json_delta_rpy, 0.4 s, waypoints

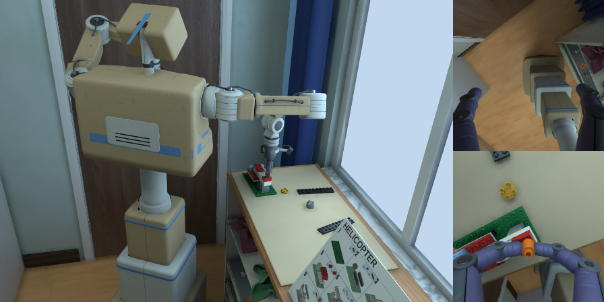R 273 -390 973, -1 -2 -100, -100 -7 1, 10, tips 0 -14 129, 0 13 130. L 373 166 1182, 0 0 -100, 0 -100 0, 126, tips 0 75 146, 0 -74 147. Base. Camera -1194 -644 1857, 85 25 -46, 30 -95 3

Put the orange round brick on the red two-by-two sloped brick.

{"right": {"position": {"x": 1.3, "y": -1.2, "z": 1.5}, "rotation": {"roll": 0.0, "pitch": 0.1, "yaw": 0.0}, "grip": 0.00, "thumb": {"thumb_x": 0.0, "thumb_y": 4.1, "thumb_z": -1.1}, "index": {"index_x": 0.0, "index_y": -9.3, "index_z": -4.3}}, "left": {"position": {"x": 0.4, "y": -0.4, "z": 0.0}, "rotation": {"roll": 0.0, "pitch": 0.1, "yaw": 0.0}}}
